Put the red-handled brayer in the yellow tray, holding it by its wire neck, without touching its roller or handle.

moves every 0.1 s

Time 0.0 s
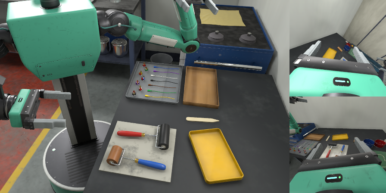C541 R447612367598517512513493401110e313647375 L549572444532524408409480463110e558641527

R499499501 L499499501500500500460
L499502494501499501460
L500507484502497502460
L499514473504495503460
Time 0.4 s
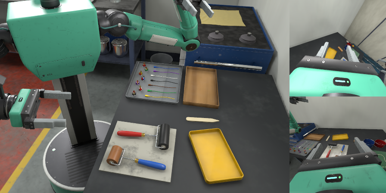C541 R447612367598517512513493401110e313647375 L549574439535527410411479460051e559639528

L497520465506493505460
L493525461507492506500
L489529463507491506500
L486532466507491506500
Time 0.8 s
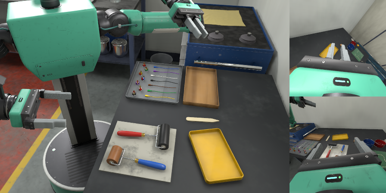C541 R447612367598517512513493401110e313647375 L546586422543539419419477446021e562618535

L483532471507492506500
L480535474507491507500e489393494
L476537476507491507500e486401473
L473539477508492507500e485416454
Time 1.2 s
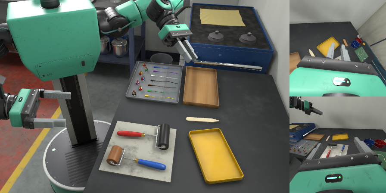C541 R447612367598517512513493401110e313647375 L538602411549552430430476433021e558575532

L472540479508492507500e484431442
L472540482507491507500e485449436
L471540486507491507500e485462433
L471539489508492507500e484474433
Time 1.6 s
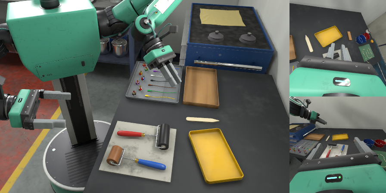C541 R447612366598517512513493401110e313647375 L525620403552564444442478421021e551551506

L470541490508492507500e485485432
L471541491508491507500e495507435
L472542493508490507500e502525437
L473542495508490507500e498524442
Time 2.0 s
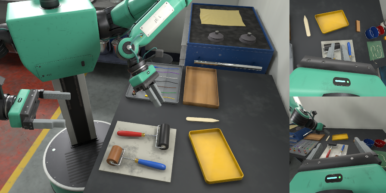C541 R447612366598517512513493401110e313647375 L513639399552575460456484411021e547552477

L473543497509489508500e490518445
L475542499509489509500e488518452
L479541500509489509500e497530461
L486535501509489508500e505538472
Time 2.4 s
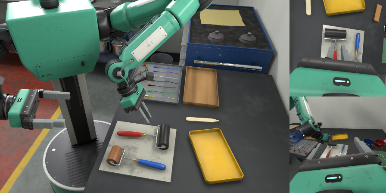C541 R447612367598516512513493401110e313647375 L502658398547586481474493404021e543562456

L493528502508490507500e507533483
L498520502506493506500e505522491
L500512502504495504500
L500505502502497502500
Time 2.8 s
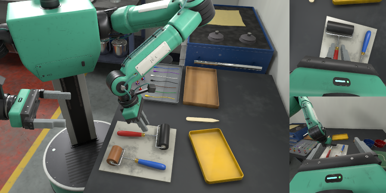C541 R447612367598517512513493401110e312647375 L501666399543590493485500401021e545572451

L500502501501499501500
hold
L500500501500500501500
hold
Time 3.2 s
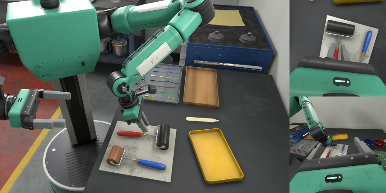C541 R447612367598517512513493401110e312647375 L501667399541591494485500401021e545572451

hold
hold
hold
L500498502
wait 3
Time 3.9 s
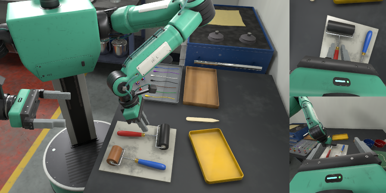C541 R447612367598517512513493401110e312647375 L501666399541591494485500401021e545572451

L503505500499500502500
L506511499499500504500
L508517500499500503500
L509520500
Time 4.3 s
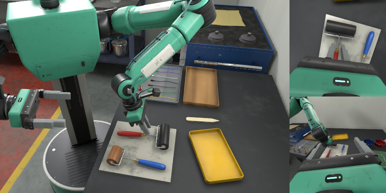C541 R447612367598517512513493401110e312647375 L504671399538592493485499401021e548575453

L507518499500500501500e500506496
L505513499e497501495
L503507500e497499496
L501503501
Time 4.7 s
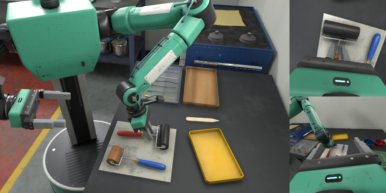C541 R447612367598517512513493401110e312647375 L506677398537593493485499401021e547576452

hold
hold
hold
L500499501500500500478
hold
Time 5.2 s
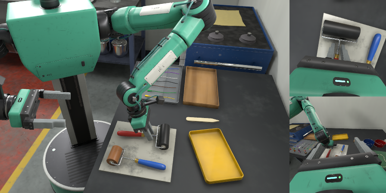C541 R447612367598517512513493401110e312647375 L506678398537593493485499401011e547576451

hold
hold
L499495501
L499488501
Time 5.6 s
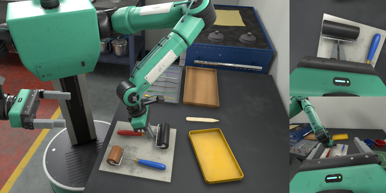C541 R447612367598517512513493401110e312647375 L506676398537593493485499401004e547576452

L501477500
L504466499499503499500
L511466496500508499500
L521474491500514500500e510494525
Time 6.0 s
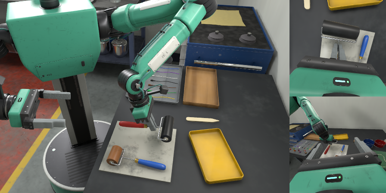C541 R447612367598516512513493401110e312647375 L510664396537593490476499403004e548569458

L529483488500517500500e514502527
L530489487500518500500
L529493487499519499500
L529496488499519499500
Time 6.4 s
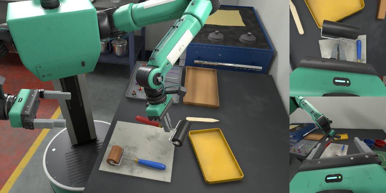C541 R447612367598517512513493401110e312647375 L523660390532593480450499414004e554570469

L529497488499519499500e504498515
L528498488499519500500e503497513
L528498487500518500500e506504513
L528499488500518499500e505507510
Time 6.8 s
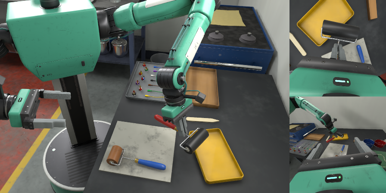C541 R447612367598517512513493401110e312647375 L536660383525593472428499431004e557570477

L529499488499519499500e501499507
L528498488499519500500
L528497487499519500500
L528501488500518499500e502506500
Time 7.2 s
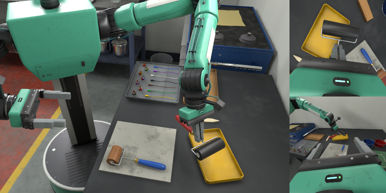C541 R447612367598517512513493401110e312647375 L549660377515593466411498455004e559572481

L529502488500519499500e500503495
L528505488499519499500
L525509489499517499500
L522514492499514500500e502514490
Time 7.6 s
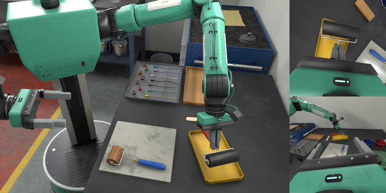C541 R447612367598517512513493401110e312647375 L561664371506593463402499480004e560577479

L516515494499510500500e500509489
L507512497499505499500e500508490
L501509500500502499500e500506493
L499504501e499502495
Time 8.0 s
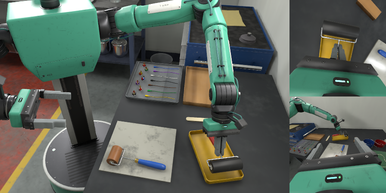C541 R447612367598517512513493401110e312647375 L564670370504593462401499488004e560580477

hold
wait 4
L498498500
hold
hold
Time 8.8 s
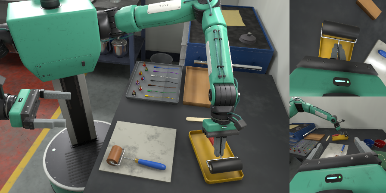C541 R447612367598517512513493401110e312647375 L564670370504593462401499487004e560579476

hold
L499502501
L498506500500501500500
L498510499
L499512500
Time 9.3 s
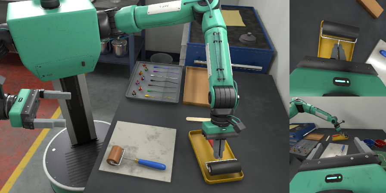C541 R447612367598517512513493401110e312647375 L563673369503593463401499488004e560581475

L500510501499500500500
L499507501
L499503501
L499501501
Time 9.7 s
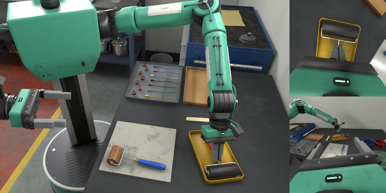C541 R447612367598517512513493401110e312647375 L563677369503593462401498488004e560583474

hold
hold
hold
L499499501500500500536
hold
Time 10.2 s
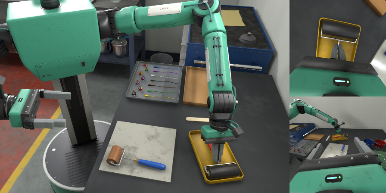C541 R447612367598517512513493401110e312647375 L563678369503593462401498488005e560583473

hold
hold
hold
hold
L499494503
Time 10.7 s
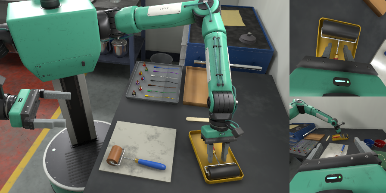C541 R447612367598517512513493401110e312647375 L563678369503593462401498488040e560583474

L498486506
L497475509
L495465512
L492458515
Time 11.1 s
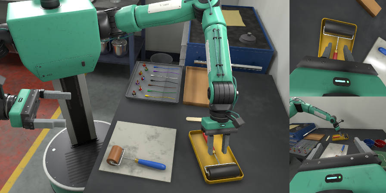C541 R447612367598517512513493401110e312647375 L563668373503593462401498488040e561579480

L489454517
L489457516
L489466514
L492479509
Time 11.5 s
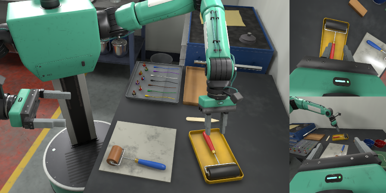C541 R447612367598517512513493401110e312647375 L559650380503592462401499488040e561573491

L496490504
hold
hold
hold
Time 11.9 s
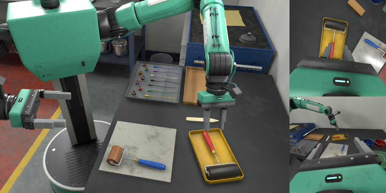C541 R447612367598517512513493401110e313647375 L558648381503593462401499488040e561572492

hold
hold
hold
L499499501
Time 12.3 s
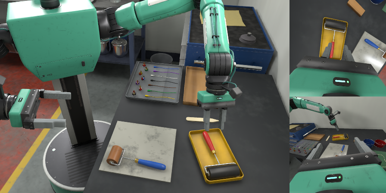C541 R447612367598517512513493401110e313647375 L558648381503593462401498488040e561572492

hold
hold
hold
hold
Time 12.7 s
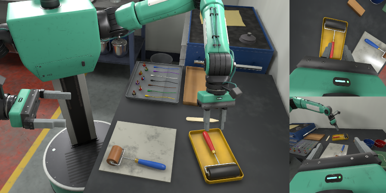C541 R447612367598517512513493401110e313647375 L558648381503593462401498488040e561572492

done
